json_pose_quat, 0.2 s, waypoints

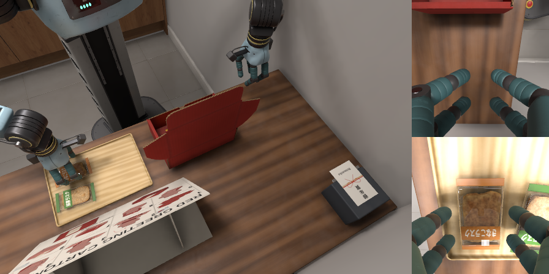R 335 -334 40, 0 1 -100, 97 -25 -1, 61, tips 18 -39 130, 19 39 131, -19 39 131, -19 -39 131. L 492 241 158, 0 0 -100, -97 25 0, 22, tips 19 19 131, 19 -19 131, -19 -19 131, -19 19 131. Base. Camera 822 -257 774, -36 35 -87, 66 75 3
{"right": {"position": [0.335, -0.334, 0.040], "rotation": [0.003, -0.790, -0.613, 0.000], "gripper": 0.061, "thumb": [0.018, -0.039, 0.130], "index": [0.019, 0.039, 0.131], "middle": [-0.019, 0.039, 0.131], "ring": [-0.019, -0.039, 0.131]}, "left": {"position": [0.492, 0.241, 0.158], "rotation": [0.000, -0.613, 0.790, 0.001], "gripper": 0.022, "thumb": [0.019, 0.019, 0.131], "index": [0.019, -0.019, 0.131], "middle": [-0.019, -0.019, 0.131], "ring": [-0.019, 0.019, 0.131]}, "base": [0.000, 0.000, 0.000]}

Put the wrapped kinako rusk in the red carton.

{"right": {"position": [0.335, -0.337, 0.020], "rotation": [0.002, -0.787, -0.617, -0.001], "gripper": 0.062, "index": [0.019, 0.040, 0.131]}, "left": {"rotation": [-0.002, -0.615, 0.789, 0.002], "thumb": [0.019, 0.020, 0.131], "middle": [-0.019, -0.020, 0.132], "ring": [-0.019, 0.020, 0.131]}}
